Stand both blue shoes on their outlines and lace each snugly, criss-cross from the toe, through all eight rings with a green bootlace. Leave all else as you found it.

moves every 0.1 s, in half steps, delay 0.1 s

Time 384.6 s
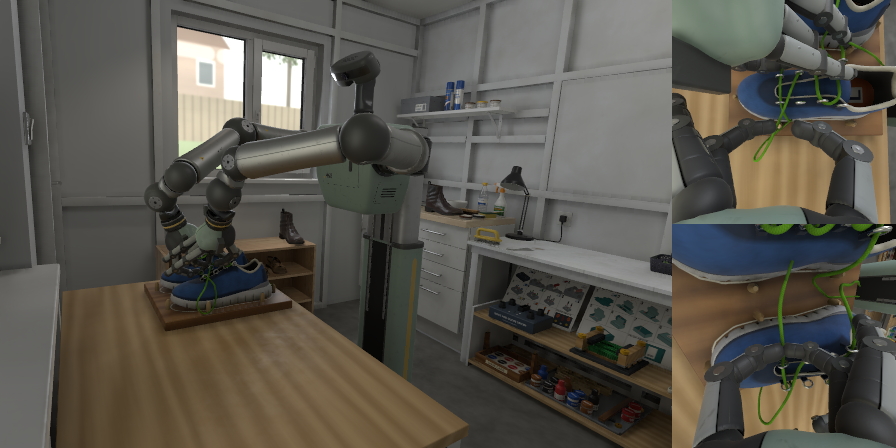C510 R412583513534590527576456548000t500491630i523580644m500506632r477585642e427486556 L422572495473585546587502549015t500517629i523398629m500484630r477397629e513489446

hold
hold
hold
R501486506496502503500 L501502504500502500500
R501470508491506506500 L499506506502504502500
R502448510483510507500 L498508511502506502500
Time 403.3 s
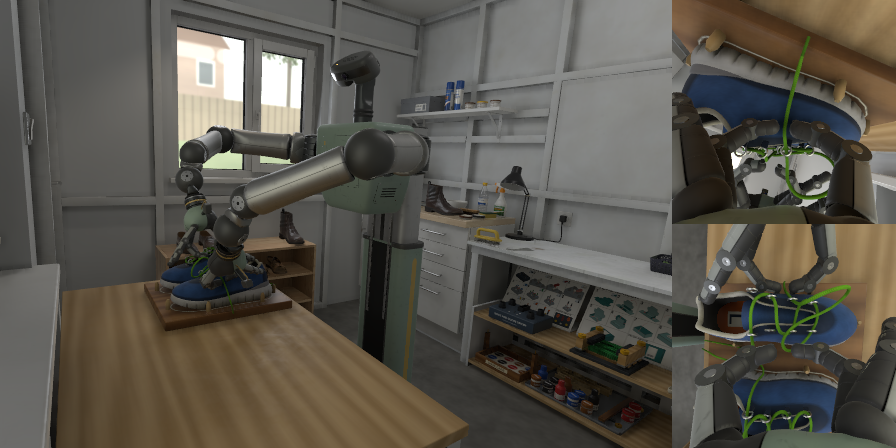C510 R418573517537588468424509436014t500483629i523602629m500515630r477602629e397489614 L429584502475573564426528439010t500515629i523400631m500487630r477398630e516497444

hold
Lt500495500m500505500
L500498502t500496500m500505500
Lt500496500m500505500
Lm500505500
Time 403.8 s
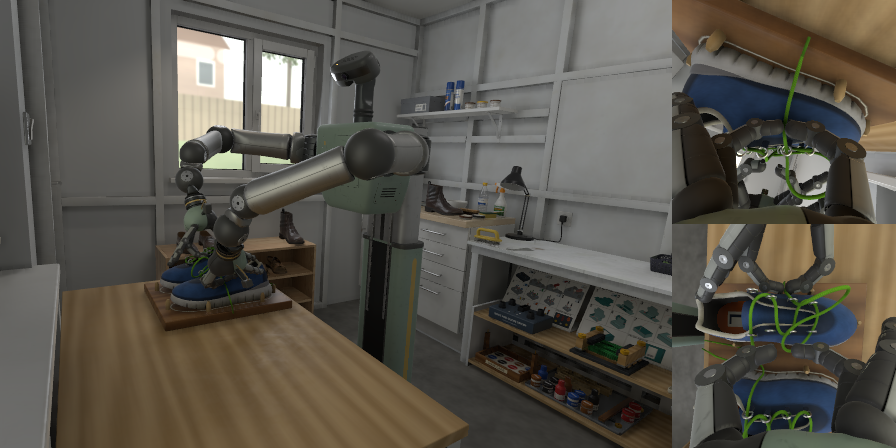C510 R418573517537588468424509436014t500483629i523602629m500515630r477602629e397489614 L429584502475573564426528439000t500509629i523400632m500493631r477397629e516497444

Lt500496500m500505500
Lt500495499m500506499
Lt500498498m500504497
Lt500494495i500500499m500510493r500504504
Lt500491493i500503502m500515489r500506505
Lt500490493i500506504m500516489
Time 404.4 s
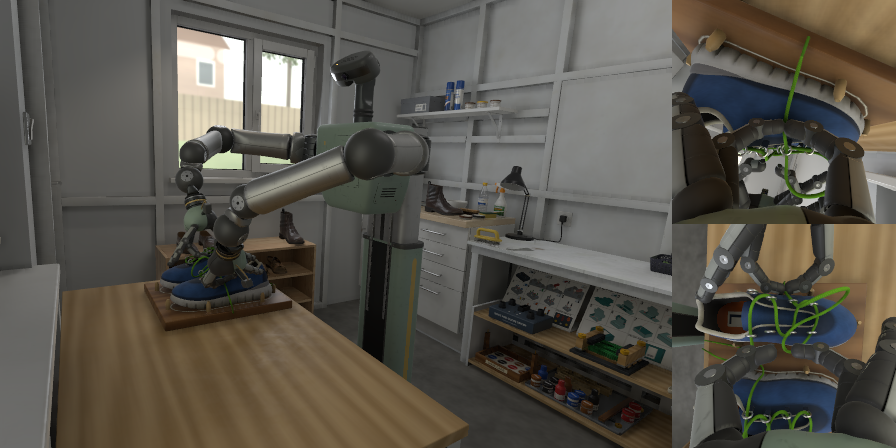C510 R418573517537588468424509436014t500483629i523602629m500515630r477602629e397489614 L429584502475573564426528439000t500509629i523403634m500494631r477400631e516497444

R504502499t500501500m500499500 Lt500494496i500506505m500511494r500506505
R506510499502500500500 Lt500495497i500504503m500509495r500506505
R508516497 Lr500507505
R508516497502502500500 Li500501501r500507505
R506512497
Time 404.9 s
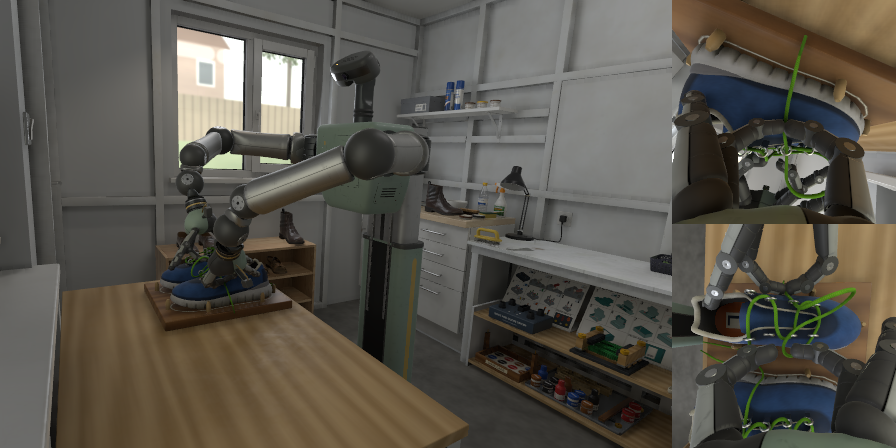C510 R419576516537588470423510437012t500484629i523602629m500514630r477602629e397491612 L429584502475573564426528439000t500509630i523410639m500494631r477409639e516497444

Lr500505503
hold
Rt500501500m500498500
Rt500505500m500495500 Lr500503502
Lr500503502
Rm500495500
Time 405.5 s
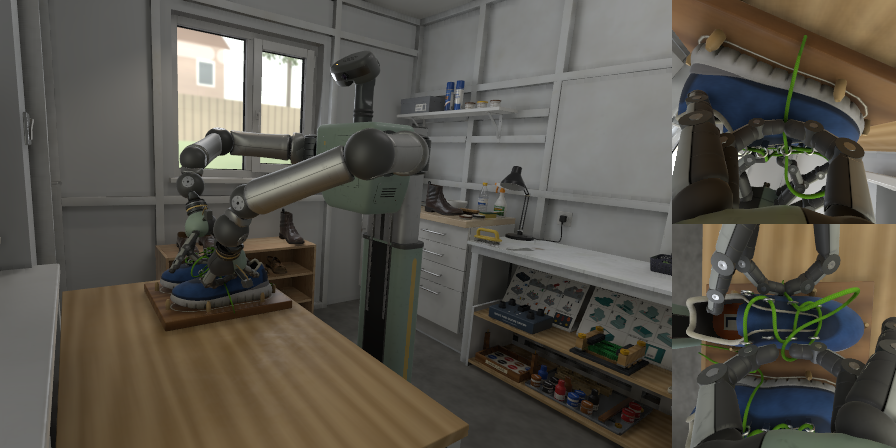C510 R419576516537588469423510437006t500487629i523602629m500511631r477602629e397491611 L429584502475573564426528439000t500509630i523412641m500494631r477415642e516497444

Rt500504500m500495500 Lr500501500
Rt500504500m500495500 Lr500499499
Rt500504500m500495500 Lr500500499
Rt500504500m500495500 Lr500502501
Rt500505499m500494499 Lr500504502
Rt500503499m500493499 Lr500505502
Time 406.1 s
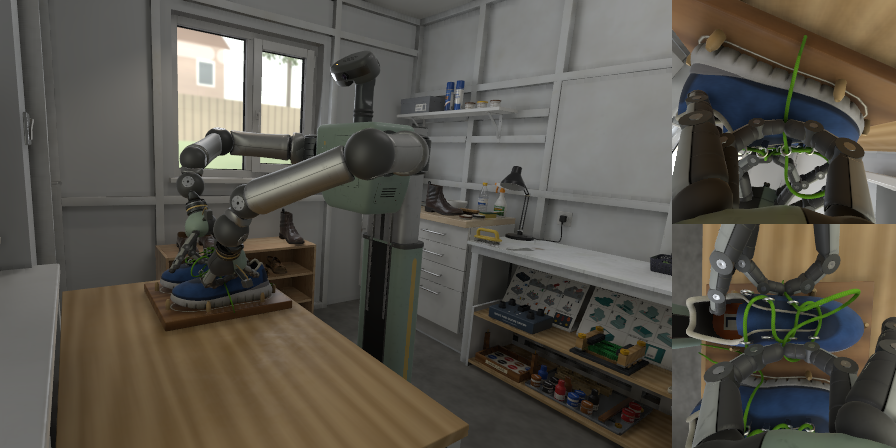C510 R419576516537588469423510437000t500491631i523602629m500506633r477602629e397491611 L429584502475573564426528439000t500509630i523412641m500494631r477419644e516497444

Rt500505496i500499501m500493495r500499501 Lr500503501
Rt500509494i500495504m500487491r500496504 Lt500494496m500510494r500502501
Rt500512491i500494505m500483487r500494505 Lr500501500
Ri500494505m500483488r500493505
Rt500511492i500494505r500494505
Ri500494505r500494505 Lt500493496m500511494
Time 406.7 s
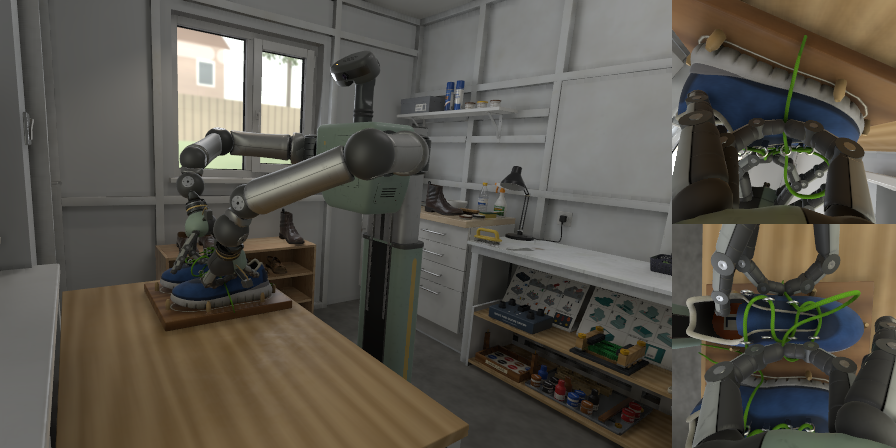C510 R419576516537588469423510437000t500491630i523597634m500506632r477596635e397491611 L429584502475573564426528439000t500509630i523412641m500494631r477422645e516497444

Ri500493505r500493504
Ri500493504r500494504 L502498502m500511493
R496496501498498500500i500494504r500496503 L506492497t500493495m500512493
R491492497496498501500i500493504r500493504 L508484490498500500500t500494496m500510494
R485492495490492500500i500493504r500494503 L510478486491502494500m500509495
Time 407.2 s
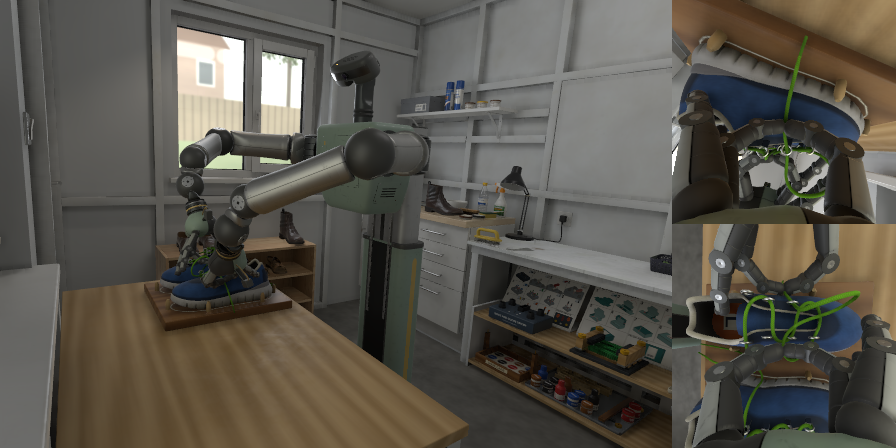C510 R418576516537588469424509436000t500491630i523588640m500506632r477589640e397491612 L429583501475573563426528439000t500509630i523412641m500494632r477422645e517495444

R483494495484486499500i500496502r500498501 L512478486481502487500
R481502497482486499500i500497502r500498501 L508480488474504482500
R486510501484488501500i500497501r500496502 L505484493472504481500
R492514499r500496502 L503484493472504479500
R498512500498498500500i500499500 L505486493472502481500
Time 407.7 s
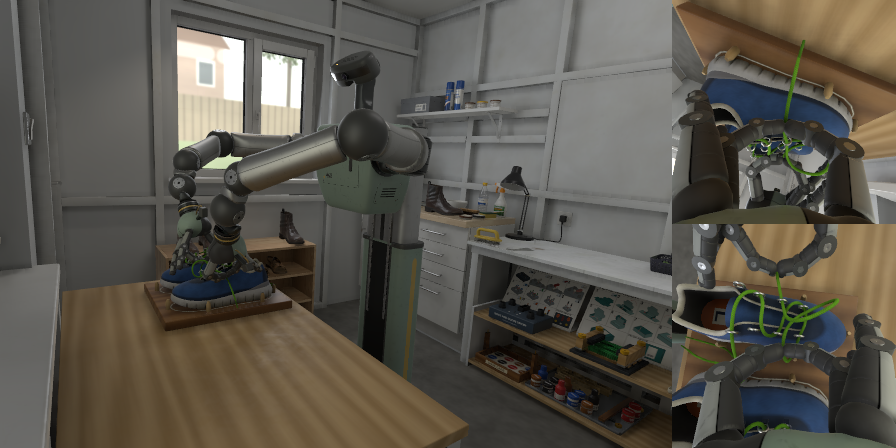C510 R414577514541583462431501428000t500491630i523580644m500506632r477581644e397494614 L431578498490588546428526435000t500509630i523412641m500494632r477422645e508484449

R504506499i500498501r500498501 L507488493477502484500
L507492495482502489500
L504494499491502494500
R502498502
Rr500499500
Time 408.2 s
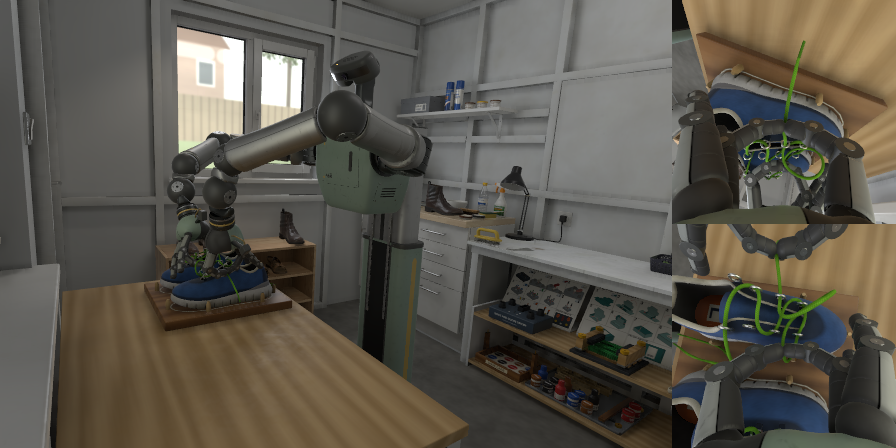C510 R414578514541583462431501428000t500491630i523578645m500506632r477580645e397494614 L432577496499594534430524433000t500509630i523412641m500494632r477422645e502478454

L502498500
Rr500499500
Rr500499500
L504498499498500500500
L511496494494500499500
L521494484489500496500
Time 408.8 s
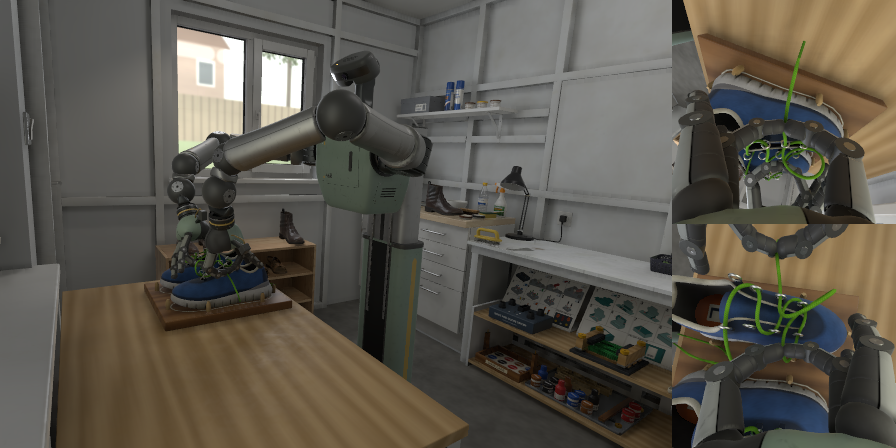C510 R414578514541583462431501428000t500491630i523578645m500506632r477578645e397494614 L433577495499595532430523433000t500509630i523412641m500494632r477422645e502477454

L533492472482498493500
L544490464476498490500e500466510
L548488461474500489500
L547486459474500489500
L547488459472500489500
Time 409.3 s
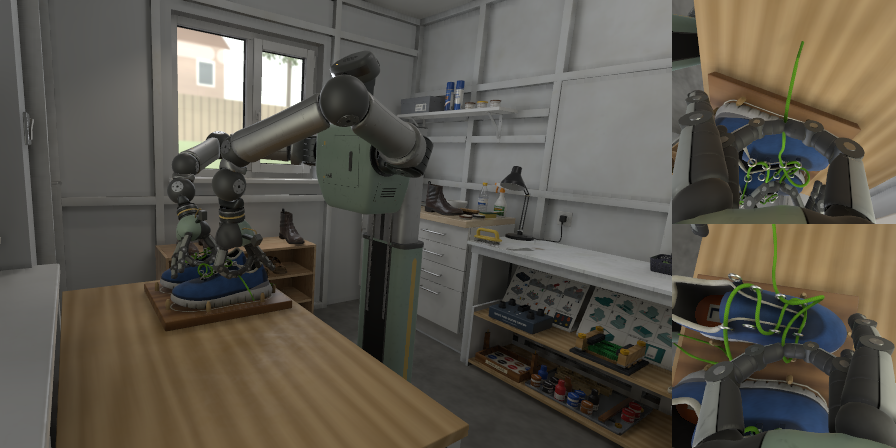C510 R414578514541583462431501428000t500491630i523578645m500506632r477578645e397494614 L444574486507599513432514428000t500509630i523412641m500494632r477422645e503469456

L547490459474500489500
L537492469480500489500
L527492479484500493500
L514496489
hold
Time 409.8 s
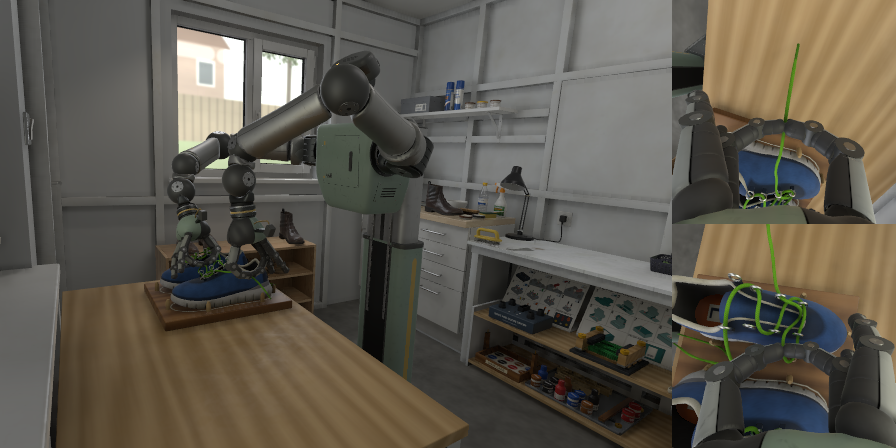C510 R414578514541583462431501428000t500491630i523578645m500506632r477578645e397494614 L452573478514599496433507426000t500509630i523412641m500494632r477422645e503465458

hold
L502498502
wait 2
R502498498t500509493i500502499m500485490r500502499 L508498497498500500500
R499498492500498500500t500502496i500512494m500495494r500511494 L513496492
R500498490t500494498i500516491m500506498r500517490 L518494487498500500500
R501498492t500492499i500521486m500510499r500520488 L521494482496500503500
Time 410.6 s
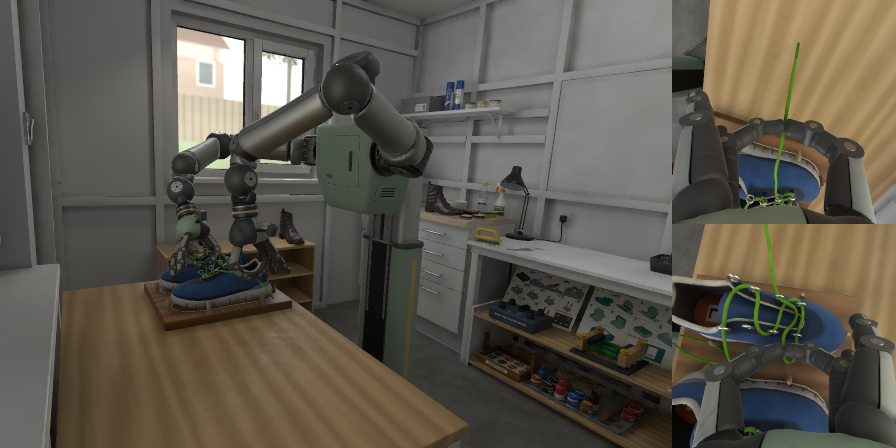C510 R414578513541583462432501427000t500491630i523584643m500506631r477583642e397494612 L454572476515599495433506426000t500509630i523412641m500494632r477422645e505465457

R501498496t500491500i500515489m500511500r500517488 L525494481492502503500e517488495
Rt500494500i500510492m500507500 L527494481491502504500
Rt500497500m500502500 L527492479487502506500
Ri500502498r500504497 L530492476487502506500
L532494474487502504500
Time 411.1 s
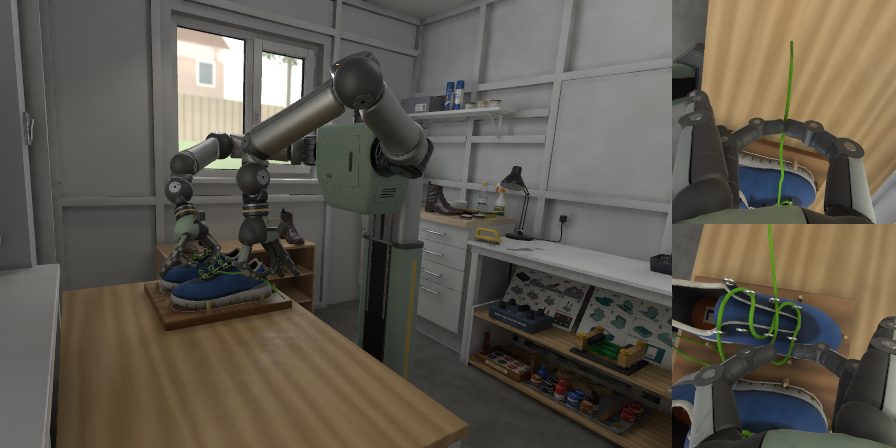C510 R413578512541583462432501427015t500482629i523602630m500516630r477600632e397494612 L461571470510598485432496427000t500509630i523412641m500494632r477422645e512461454

L532494474487502504500
Ri500502498r500501499 L529494479487502506500
Rt500501500i500503497 L523494484489502506500
L513496492
hold
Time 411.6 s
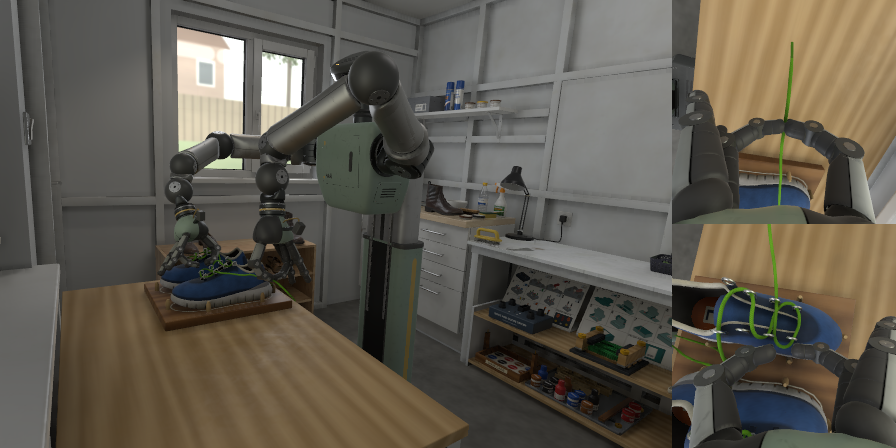C510 R414578512541583462432501427015t500482629i523600631m500515630r477603629e397494612 L467570464505597476431486429000t500509630i523412641m500494632r477422645e517460452

hold
hold
hold
R502496502499492504500 L509496496
R501490504499480508500e502478477 L515496491
